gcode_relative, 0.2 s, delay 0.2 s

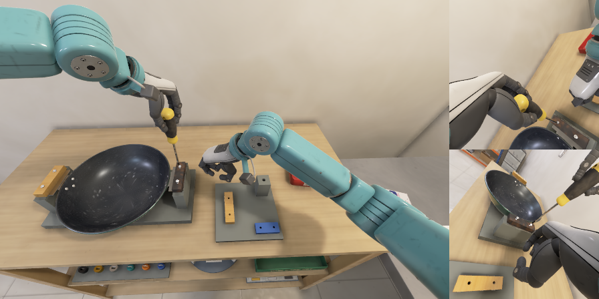R 457 1 142, 0 0 -100, 49 87 0, 6, tips 17 32 106, 18 63 108, 6 43 75. L 513 115 303, 0 1 -100, -92 38 0, 23, tips 16 -26 125, 25 -64 126, 6 -63 125. Base. Head -3 46. Camera 144 -4 576, 70 -4 -72, -5 -100 0

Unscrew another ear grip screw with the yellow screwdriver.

T1 G91 G1 X0.0 Y0.0 Z0.0 A0.0 B0.0 C0.0 S6.1
T2 G91 G1 X-1.0 Y0.2 Z-0.3 A0.2 B-0.1 C-19.7 S7.7
